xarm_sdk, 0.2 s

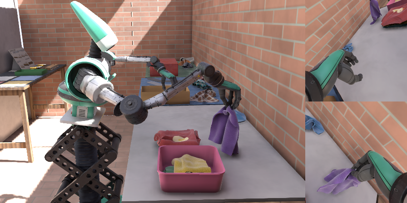R 683 -281 227, 17 6 -98, 91 37 18, 0, tips 15 35 124, 22 49 125, 2 49 126, -13 47 121, -27 48 109. L 449 327 157, 4 -16 -99, -80 58 -13, 40, tips 15 -19 124, 21 -75 125, 4 -74 125, -13 -74 122, -28 -77 109. Base. Camera 348 -1544 600, 0 96 -27, 100 0 -2
right.set_servo_cartesian([683.4, -281.1, 226.7, 169.6, 0.2, 112.2])
right.set_gripper_position(0)
right.move_thumb(14.9, 34.9, 124.5)
right.move_index(21.8, 48.6, 125.1)
right.move_middle(1.7, 48.8, 126.0)
right.move_ring(-12.7, 47.0, 121.3)
right.move_little(-27.4, 48.5, 109.4)
left.set_servo_cartesian([449.4, 326.7, 157.2, -172.3, -6.1, -126.6])
left.set_gripper_position(357)
left.move_thumb(15.2, -19.1, 124.3)
left.move_index(20.8, -74.5, 125.4)
left.move_middle(4.1, -74.3, 125.3)
left.move_ring(-12.8, -74.4, 122.0)
left.move_little(-28.0, -76.7, 109.4)
base.move(0.0, 0.0, 0.0)

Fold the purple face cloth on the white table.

right.set_servo_cartesian([687.6, -268.4, 257.6, 168.1, 0.4, 112.0])
right.move_thumb(19.8, 74.0, 104.5)
right.move_index(17.7, 26.9, 113.9)
right.move_middle(5.5, 37.5, 119.6)
right.move_ring(-12.6, 47.6, 121.6)
right.move_little(-27.5, 49.2, 109.4)
left.set_servo_cartesian([454.7, 326.6, 163.8, -172.1, -9.2, -124.2])
left.move_thumb(15.4, -18.8, 124.3)
left.move_middle(4.1, -73.9, 125.3)
left.move_little(-27.9, -76.9, 109.4)
base.move(0.0, 0.1, 0.0)
